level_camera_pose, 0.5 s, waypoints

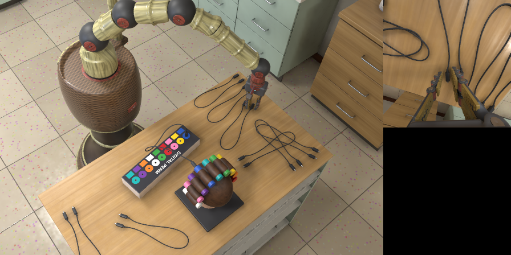R 328 1555 1173, 3 100 4, -89 1 46, 24. Base. Camera 2437, 2 83 56, 100 -2 0
R582889543503600504411501546024 B500500500

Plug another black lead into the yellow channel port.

R582891543503600504411501546000
